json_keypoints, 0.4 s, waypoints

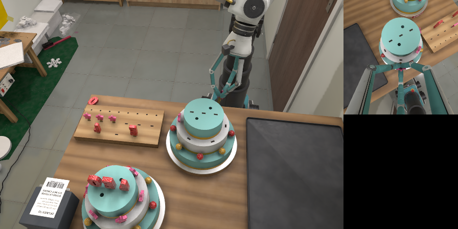R 458 -45 1008, 33 -14 -93, -77 -61 -18, 3, tips 0 -7 198, 5 2 198, -9 6 199. Base. Camera 1036 -24 1638, -58 -19 -79, -27 96 -4
{"arm": {"points": [418.9, -28.1, 1120.1, 467.3, -37.6, 1010.1, 449.7, -51.6, 1006.0], "thumb": [0.0, -7.0, 197.8], "index": [5.3, 2.1, 198.5], "middle": [-9.4, 5.7, 198.9]}, "base": [0.0, 0.0, 0.000]}

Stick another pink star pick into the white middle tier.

{"arm": {"points": [425.9, -31.1, 1117.0, 473.0, -41.8, 1006.7, 457.5, -53.9, 1003.1], "thumb": [0.0, -2.1, 196.0], "index": [-4.7, 1.1, 195.5], "middle": [3.5, -1.4, 193.9]}, "base": [0.0, -0.1, 0.000]}
